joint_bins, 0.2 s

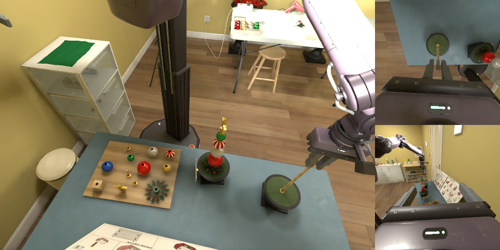R joints 68 49 -62 86 -45 58 -134, 528 -53 552, -17 98 -7, 98 17 10, 110. L joints 27 106 -78 56 -52 38 -100, 144 788 301, 1 0 -100, 39 -92 0, 18. Torso joints 900. Base. Camera 560 669 765, -49 -40 -78, -65 76 1

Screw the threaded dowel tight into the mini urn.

128 128 128 128 128 128 128 255 148 125 121 123 114 120 200 42 128 128 128 128
